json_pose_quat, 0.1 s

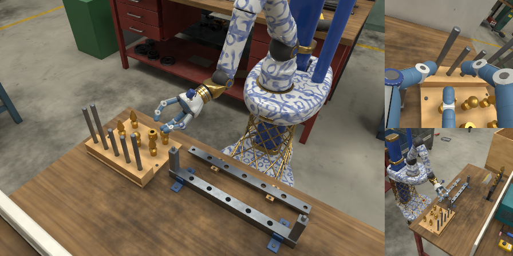R 596 -199 184, 86 -38 -33, -43 -90 -7, 38, tips 0 -27 147, 24 13 146, -24 13 146. Base. Camera 1081 213 777, -61 -38 -69, -53 85 0
{"arm": {"position": [0.596, -0.199, 0.184], "rotation": [0.100, 0.791, -0.199, 0.570], "gripper": 0.038, "thumb": [0.000, -0.027, 0.147], "index": [0.024, 0.013, 0.146], "middle": [-0.024, 0.013, 0.146]}, "base": [0.000, 0.000, 0.000]}

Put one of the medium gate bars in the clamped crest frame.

{"arm": {"position": [0.617, -0.211, 0.167], "rotation": [0.108, 0.794, -0.154, 0.579], "gripper": 0.039}}
